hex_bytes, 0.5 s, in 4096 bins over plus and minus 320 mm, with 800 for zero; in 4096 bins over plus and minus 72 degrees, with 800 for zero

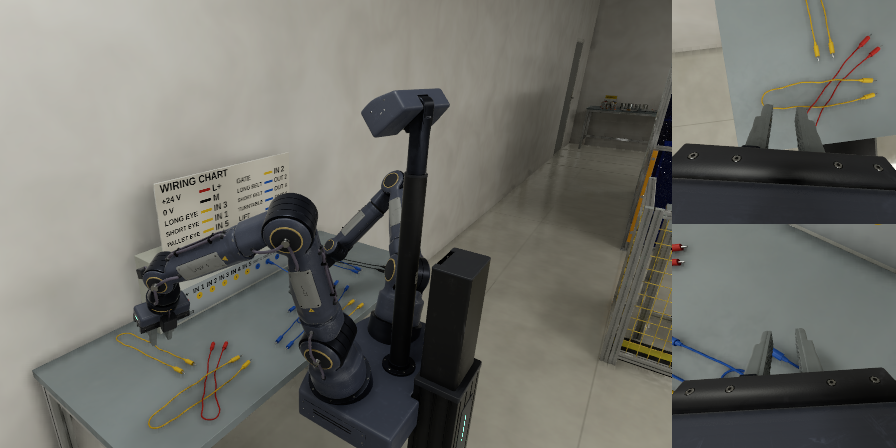R -144 808 1392, -70 71 -4, -6 0 100, 26. L -406 637 860, -26 93 27, 74 0 68, 26. Base. Camera 890, 1 37 93, 100 -2 0

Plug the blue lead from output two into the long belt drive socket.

7D18097D4A847FF57CC448018037FF800800800C3D800800800
